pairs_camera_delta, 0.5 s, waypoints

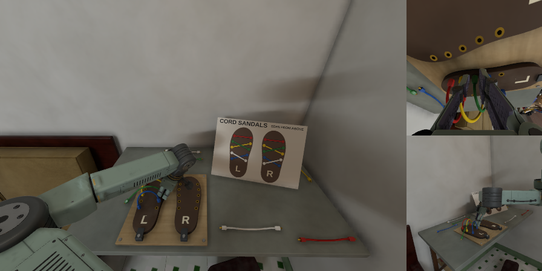R -164 240 646, -40 69 61, -30 53 -79, 20. Base. Camera 609, 0 -84 -54

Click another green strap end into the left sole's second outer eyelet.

position x=+19 y=-28 z=-29 rotation rx=+6.0 ry=-10.4 rz=-10.5 grip=+3 | base forward=+0 left=+0 turn_left=+0.0
